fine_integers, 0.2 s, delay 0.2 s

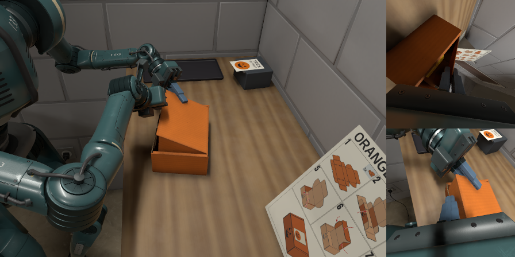R 369 222 111, 17 69 -70, 95 7 30, 0. L 436 264 108, 65 -69 -31, 42 -2 91, 6. Base. Camera 552 -490 660, -8 75 -65, 99 14 4
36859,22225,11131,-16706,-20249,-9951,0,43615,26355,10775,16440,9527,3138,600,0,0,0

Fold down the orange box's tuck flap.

36438,22210,10029,-16761,-20268,-9958,0,43044,26200,9779,16188,8766,3786,0,-4,-1,1
